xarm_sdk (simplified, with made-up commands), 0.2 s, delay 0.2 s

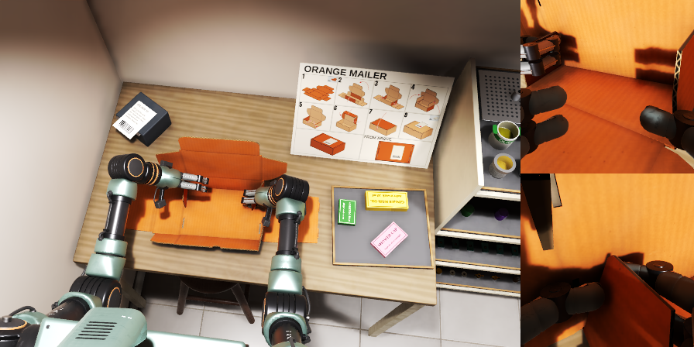R 583 -108 11, 15 43 -89, 0 90 43, 2, tips 0 -11 126, 12 12 135, -12 6 132. L 584 57 99, 21 -61 -77, 21 79 -57, 50, tips 0 31 132, 12 -36 136, -12 -35 136. Base. Camera 41 -193 1398, 42 5 -91, 12 -99 0
right.set_servo_cartesian([583.3, -108.4, 11.4, 154.1, 7.7, 176.0])
right.set_gripper_position(17)
right.move_thumb(0.0, -10.6, 126.4)
right.move_index(11.5, 12.0, 135.1)
right.move_middle(-11.5, 5.9, 131.8)
left.set_servo_cartesian([583.8, 57.1, 99.3, -143.3, 17.1, 177.4])
left.set_gripper_position(337)
left.move_thumb(0.0, 31.5, 132.4)
left.move_index(11.5, -35.8, 135.8)
left.move_middle(-11.5, -35.5, 135.8)
base.move(0.0, 0.0, 0.0)

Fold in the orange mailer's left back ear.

right.set_servo_cartesian([584.0, -107.7, 10.4, 154.1, 7.7, 176.0])
right.set_gripper_position(0)
right.move_thumb(0.0, -8.1, 127.3)
right.move_index(11.5, 3.4, 128.9)
right.move_middle(-11.5, 1.2, 128.7)
left.set_servo_cartesian([583.3, 56.7, 90.3, -142.3, 16.5, 177.4])
left.set_gripper_position(429)
left.move_thumb(0.0, 45.4, 136.1)
left.move_index(11.5, -35.2, 135.1)
left.move_middle(-11.5, -35.4, 136.0)
base.move(0.1, 0.1, 0.0)
